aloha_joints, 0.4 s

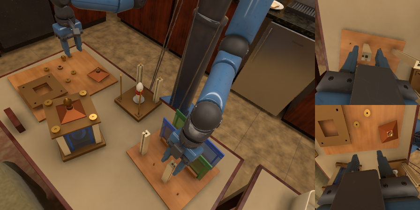R joints 11 12 94 0 -106 80, 499 -294 222, 0 0 -100, -100 1 0, 45. L joints 15 15 79 7 -77 -25, 579 321 169, 30 -5 -95, -16 -99 0, 44. Torso joints 836. Base. Camera 847 386 765, -55 -33 -77, -64 75 13
[0.262, 0.254, 1.381, 0.127, -1.348, -0.438, 0.47, 0.183, 0.210, 1.642, -0.001, -1.856, 1.400, 0.48, 0.836, 0.000, 0.000, 0.000]

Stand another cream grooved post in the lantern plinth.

[0.264, 0.272, 1.205, 0.137, -1.193, -0.471, 0.47, 0.184, 0.209, 1.642, -0.001, -1.856, 1.400, 0.48, 0.836, 0.000, 0.000, 0.000]
